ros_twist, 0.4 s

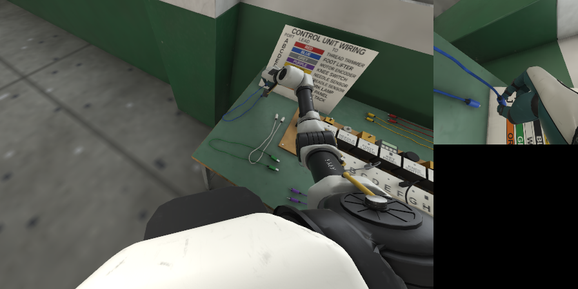R 685 -441 78, 32 -38 -86, 91 39 17, 2, tips 14 36 124, 16 60 126, 7 45 63, -10 43 57, -22 42 52. Base. Head -12 57. Camera 95 -20 614, 46 -11 -88, -21 -98 1

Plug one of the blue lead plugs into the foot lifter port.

twist: {linear: {x: -0.074, y: -0.129, z: 0.103}, angular: {x: 0.64, y: -0.06, z: -0.27}}
gripper: {position: 0.000}
thumb: {thumb_x: 0.000, thumb_y: 0.000, thumb_z: 0.000}
index: {index_x: 0.000, index_y: 0.000, index_z: 0.000}
middle: {middle_x: 0.000, middle_y: 0.000, middle_z: 0.000}
ring: {ring_x: 0.000, ring_y: 0.000, ring_z: 0.000}
little: {little_x: 0.000, little_y: 0.000, little_z: 0.000}
cmd_vel: {linear: {x: 0.000, y: 0.000}, angular: {z: 0.000}}
head: {pan: 0.00, tilt: 0.00}
